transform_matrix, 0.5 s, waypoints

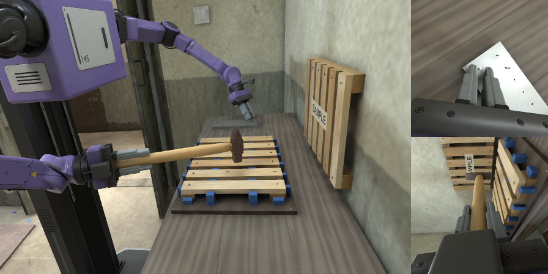R 298 -179 930, 93 36 -2, 4 -15 -99, 25. L 542 422 834, 38 -37 -85, -69 -72 0, 13. Base. Camera 554 -709 1193, -18 91 -36, 98 15 -10
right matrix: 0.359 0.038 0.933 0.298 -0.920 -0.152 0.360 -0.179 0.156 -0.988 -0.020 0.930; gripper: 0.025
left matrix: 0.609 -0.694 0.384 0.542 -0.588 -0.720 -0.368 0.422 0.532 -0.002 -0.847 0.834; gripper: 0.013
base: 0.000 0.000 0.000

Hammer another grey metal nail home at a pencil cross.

right matrix: 0.355 0.060 0.933 0.298 -0.922 -0.144 0.360 -0.179 0.156 -0.988 0.004 0.931; gripper: 0.000
left matrix: 0.609 -0.694 0.385 0.541 -0.588 -0.720 -0.368 0.421 0.532 -0.002 -0.847 0.834; gripper: 0.005
